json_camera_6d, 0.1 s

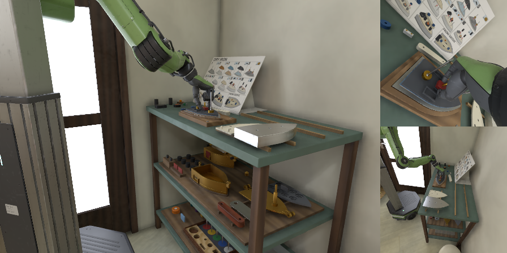R 63 -88 1080, 12 99 9, 87 -15 46, 11, tips 15 29 123, 15 66 124, 6 43 73, -10 40 65. Base. Camera 1050, -1 -97 -26
{"arm": {"position": [0.063, -0.088, 1.080], "rotation": [-0.472, -0.027, 0.881, 0.873, -0.150, 0.463], "gripper": 0.011, "thumb": [0.015, 0.029, 0.123], "index": [0.015, 0.066, 0.124], "middle": [0.006, 0.043, 0.073], "ring": [-0.010, 0.040, 0.065]}, "base": [0.000, 0.000, 0.000]}

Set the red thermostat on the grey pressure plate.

{"arm": {"position": [0.062, -0.088, 1.079], "rotation": [-0.472, -0.026, 0.881, 0.874, -0.151, 0.463], "gripper": 0.000, "thumb": [0.019, 0.059, 0.111], "index": [0.020, 0.036, 0.112], "middle": [0.007, 0.043, 0.071], "ring": [-0.010, 0.041, 0.061]}, "base": [0.000, 0.000, 0.000]}
